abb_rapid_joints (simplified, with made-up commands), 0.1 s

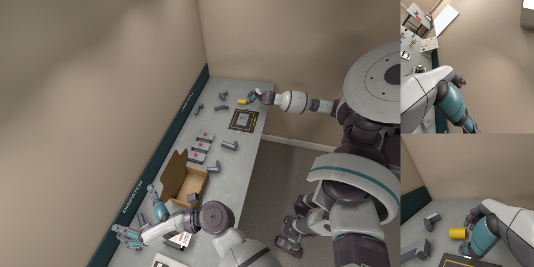R joints 15 44 -15 110 -1 -76 118, 675 -455 89, 63 14 -76, 21 -98 0, 48, tips 21 23 154, 34 92 155, 9 91 155. L joints 78 114 -57 136 -150 62 -11, 497 610 620, 99 -5 -15, -4 -99 10, 119, tips 21 14 152, 30 -130 154, 6 -130 154. Torso joints 565. Base. Camera 135 607 1204, 47 -43 -77, -80 -58 -17
T_ROB_R: MoveAbsJ [15.0,43.6,-14.7,110.0,-1.0,-75.9,117.7], v10, fine, tool0;
T_ROB_R: g_MoveTo 48.0;
T_ROB_R: Set_thumb [21.2,22.9,154.1];
T_ROB_R: Set_index [33.7,91.8,155.5];
T_ROB_R: Set_middle [9.1,90.8,155.3];
T_ROB_L: MoveAbsJ [77.5,113.6,-57.1,136.2,-150.4,61.6,-11.0], v10, fine, tool0;
T_ROB_L: g_MoveTo 119.0;
T_ROB_L: Set_thumb [21.4,13.5,151.9];
T_ROB_L: Set_index [29.9,-129.6,153.6];
T_ROB_L: Set_middle [5.7,-130.1,154.5];
Set_torso [565.3];
Set_base [0.0,0.0,0.0];

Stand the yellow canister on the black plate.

T_ROB_R: MoveAbsJ [17.5,44.5,-15.0,105.8,2.1,-76.9,114.5], v300, fine, tool0;
T_ROB_R: g_MoveTo 61.9;
T_ROB_R: Set_thumb [21.7,16.8,153.5];
T_ROB_R: Set_index [33.4,99.2,154.8];
T_ROB_R: Set_middle [9.2,99.4,154.3];
T_ROB_L: MoveAbsJ [77.5,113.5,-57.3,136.2,-150.5,61.5,-10.9], v10, fine, tool0;
Set_torso [566.1];
Set_base [0.1,0.0,0.0];
